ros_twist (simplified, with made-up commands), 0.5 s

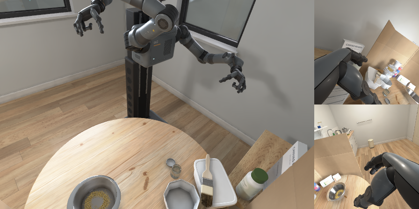R 120 -469 562, 71 -23 -66, -32 -95 -1, 73, tips 17 2 124, 28 91 125, 6 91 125, -13 40 67. L 615 72 319, -9 -93 -35, -99 13 -11, 96, tips 17 13 122, 29 -106 123, 6 -107 125, -13 -40 67. Camera 904 -822 846, -52 55 -65, 68 73 8

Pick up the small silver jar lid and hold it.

right_twist: {linear: {x: 0.153, y: 0.069, z: 0.081}, angular: {x: -0.30, y: 0.20, z: -0.58}}
right_gripper: {position: 0.073}
right_thumb: {thumb_x: 0.000, thumb_y: 0.000, thumb_z: 0.000}
right_index: {index_x: 0.000, index_y: 0.000, index_z: 0.000}
right_middle: {middle_x: 0.000, middle_y: 0.000, middle_z: 0.000}
right_ring: {ring_x: 0.000, ring_y: 0.000, ring_z: 0.000}
left_twist: {linear: {x: 0.000, y: 0.000, z: 0.000}, angular: {x: 0.00, y: 0.00, z: 0.00}}
left_gripper: {position: 0.096}
left_thumb: {thumb_x: 0.000, thumb_y: 0.000, thumb_z: 0.000}
left_index: {index_x: 0.000, index_y: 0.000, index_z: 0.000}
left_middle: {middle_x: 0.000, middle_y: 0.000, middle_z: 0.000}
left_ring: {ring_x: 0.000, ring_y: 0.000, ring_z: 0.000}
